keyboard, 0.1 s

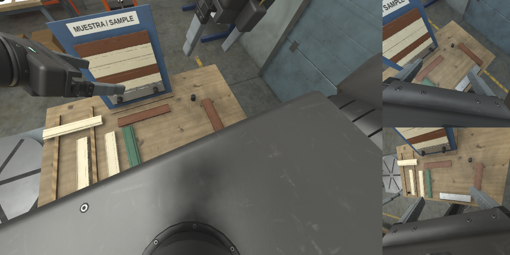R 43 197 287, -40 91 11, 80 29 52, 110. L -210 224 225, 33 75 56, 81 7 -58, 110. Base. Head -24 67. Camera 657, 0 92 39, 100 0 0

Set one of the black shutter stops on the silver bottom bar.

R> d1 B 0 0 1.2
